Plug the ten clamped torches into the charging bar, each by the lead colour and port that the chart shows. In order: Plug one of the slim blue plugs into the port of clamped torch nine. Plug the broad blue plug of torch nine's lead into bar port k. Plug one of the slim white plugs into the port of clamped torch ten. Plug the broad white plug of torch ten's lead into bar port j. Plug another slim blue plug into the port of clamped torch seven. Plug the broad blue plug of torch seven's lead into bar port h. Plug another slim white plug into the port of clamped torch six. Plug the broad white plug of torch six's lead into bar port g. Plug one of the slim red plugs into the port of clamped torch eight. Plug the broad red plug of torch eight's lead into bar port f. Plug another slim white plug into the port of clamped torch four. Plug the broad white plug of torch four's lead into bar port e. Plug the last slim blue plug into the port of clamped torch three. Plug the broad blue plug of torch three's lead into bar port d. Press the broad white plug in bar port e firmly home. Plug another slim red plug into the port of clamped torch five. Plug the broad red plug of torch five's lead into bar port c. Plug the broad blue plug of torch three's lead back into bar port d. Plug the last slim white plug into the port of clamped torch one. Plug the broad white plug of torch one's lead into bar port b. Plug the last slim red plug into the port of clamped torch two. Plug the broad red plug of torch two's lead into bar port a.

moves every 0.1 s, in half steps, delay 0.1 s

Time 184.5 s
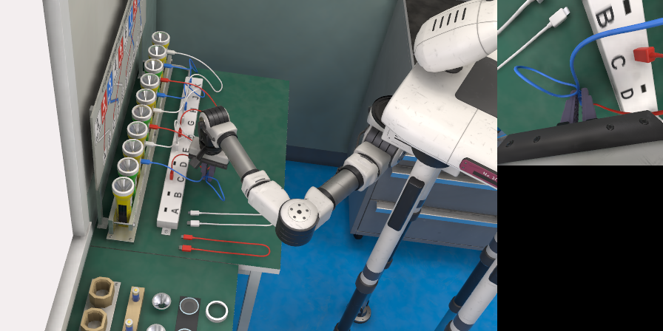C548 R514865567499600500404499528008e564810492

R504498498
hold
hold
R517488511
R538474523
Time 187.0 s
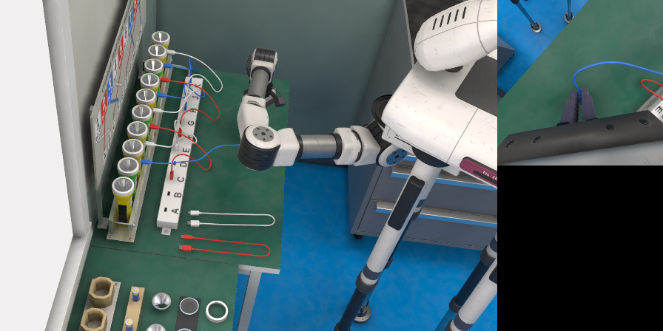C548 R545857609500596473446477419008e539788535

R448516479450446532500e496466602
R452516483455456531500e499482591
R463518489470474522500e503488571
R475520496486488512500e501500541
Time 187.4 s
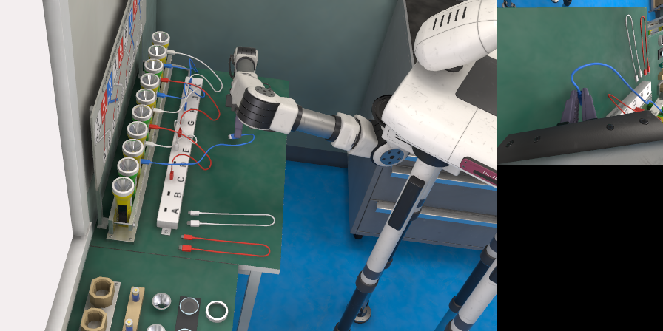C548 R532862604499577436493436423008e539779560

R483524499495496503500e498510519
R486524499
R492514501
R497504500
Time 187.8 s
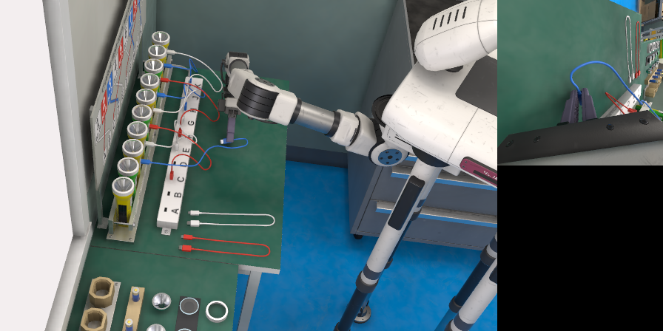C548 R528866604499574433497433426008e538781563

hold
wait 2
R500500500500500500510
R500500500500500500507
hold
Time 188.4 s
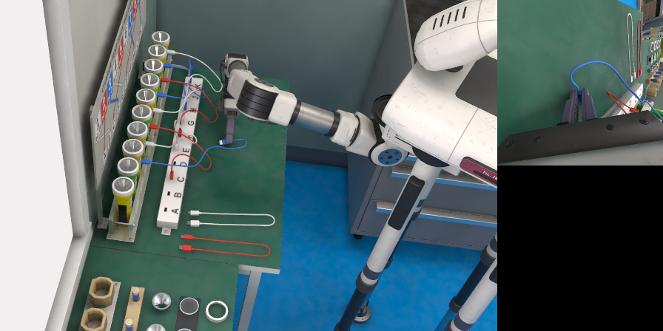C548 R528866604498574433497433426008e538781563

hold
R502498501
R501492508
R500482516500500500509
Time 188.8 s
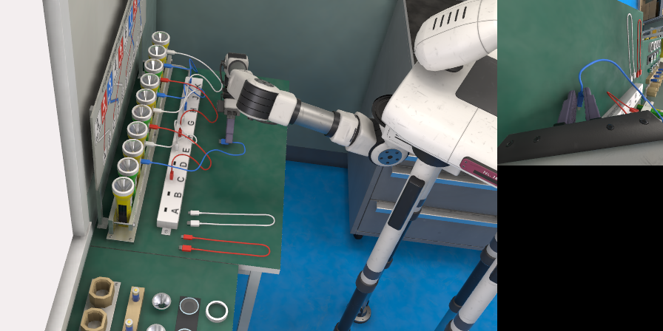C548 R528866604498574433497433426015e538780564

R500472516
R500468513
R501470511
R500476510
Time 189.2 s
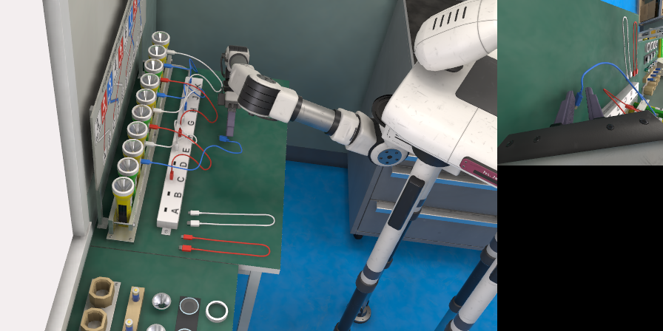C548 R528861607498574433497433426024e539778565

R499486504
hold
hold
hold
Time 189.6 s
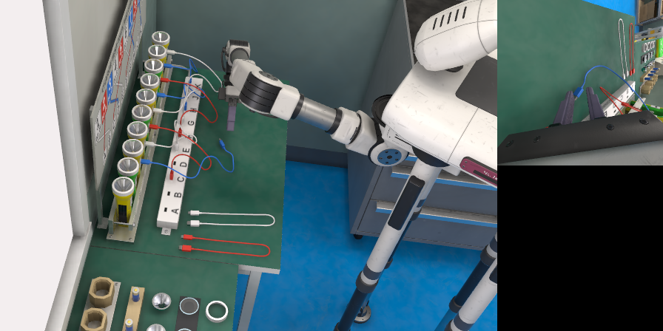C548 R528858608498574433497433426024e539776565

hold
hold
hold
hold
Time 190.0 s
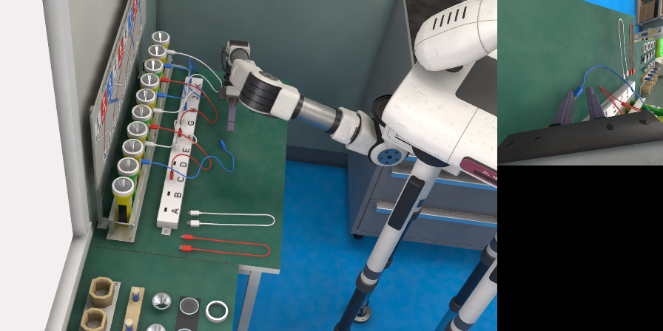C548 R528858608498574433497433426024e539777565

R500478500507520488500
R500454497515542474485
R501444493521562463500
R501448493523578457500
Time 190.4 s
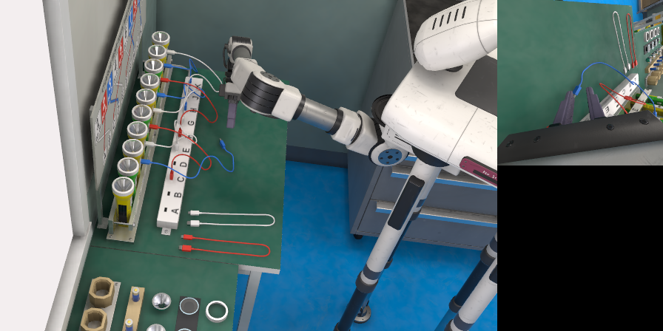C548 R528853608496578437480438424024e540773561

R498466493522588456500
R498488493521594460500
R499502494519598466500
R499504494517600472500
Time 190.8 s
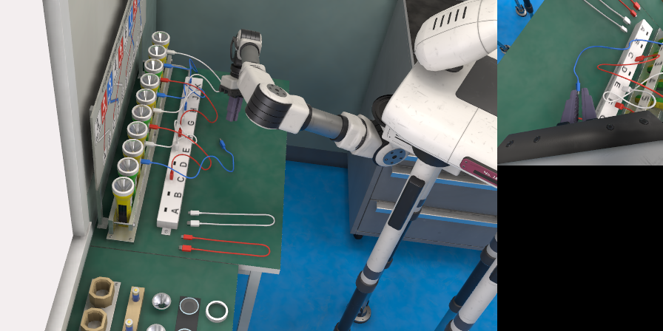C548 R528845607488590458421466450008e543770544

R498504493516600480500
R498504493514602486500
R499504494509604492500
R499504494507604498500
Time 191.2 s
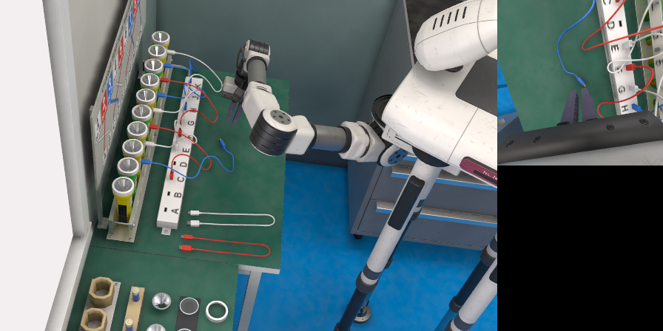C548 R528846605478596485405483528008e547775523

R499502494506604505500
R499500494504604511500
R499500494501604518500
R499500494499602524500
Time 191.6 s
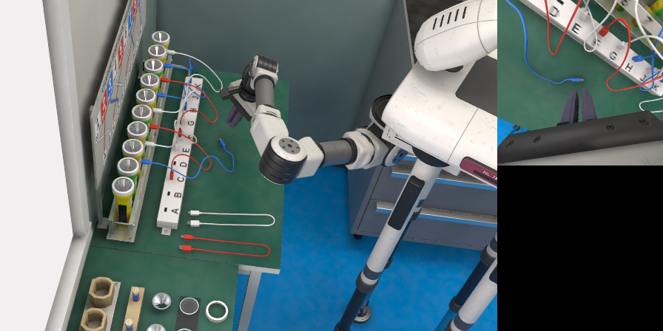C548 R528846604470595510454477586008e554781507

R501500493496600530500
R501500493496598538500
R499500494494594543500
R498504493491590547500
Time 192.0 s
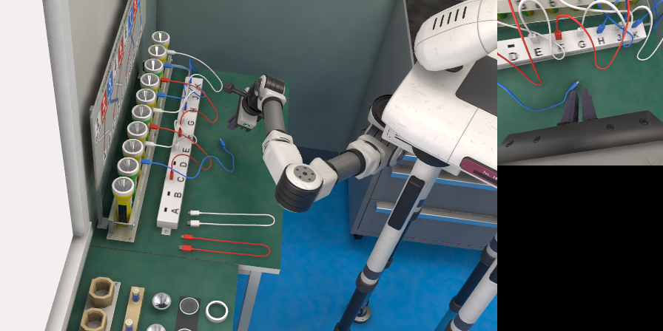C548 R528846603463587533531478592008e565787493

R499526494491574544500e544538451
R499550494494556536500
R501556498497532520500
R501548498
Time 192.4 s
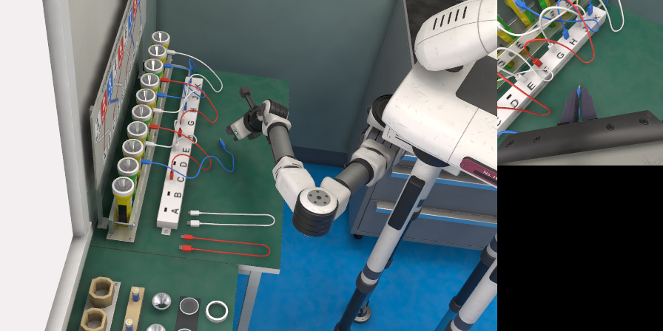C548 R528853602459577549576498565008e572795485

R501528498
hold
hold
hold
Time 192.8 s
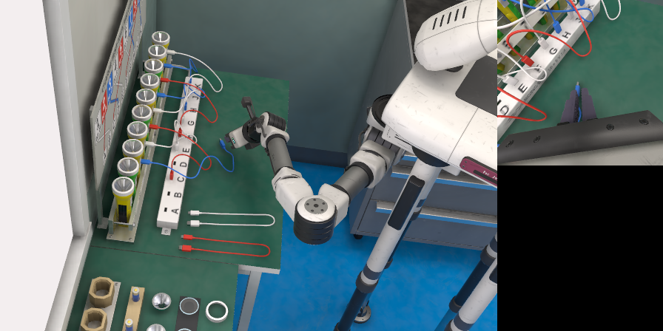C548 R528858602459577550577499564008e572797485

R493512509503510502500
R486524517505520504500
R488528516505518504500
R493522509503512502500
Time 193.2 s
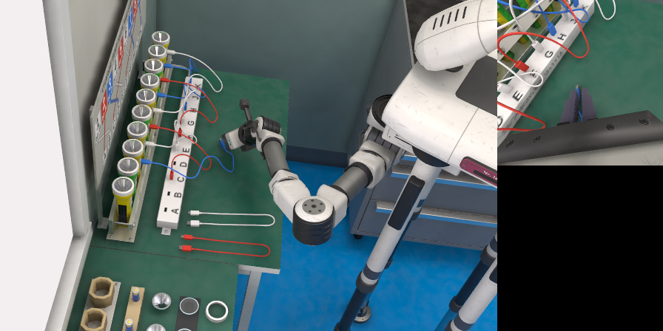C548 R526862605463574556583499556008e571800486

R493514502502506501500
R492508497
R489506494
R487506494
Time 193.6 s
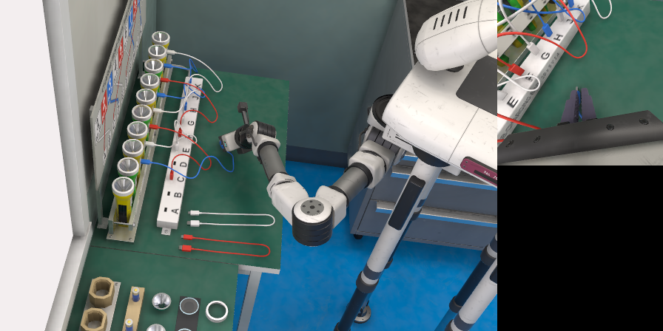C548 R525863605464573558585499553007e571800486

R485508493
R485512493
R487516494
R491516495
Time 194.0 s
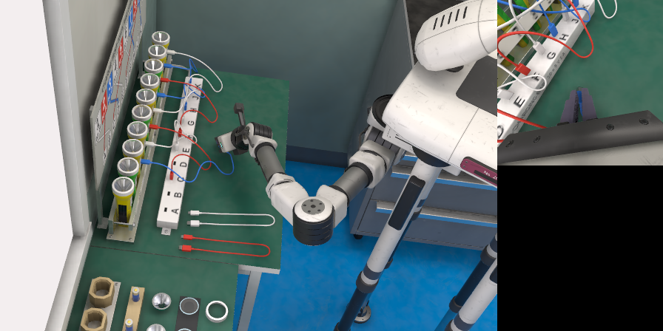C548 R522863603463573558584500554009e571799486

R494514498
R492508497
hold
hold
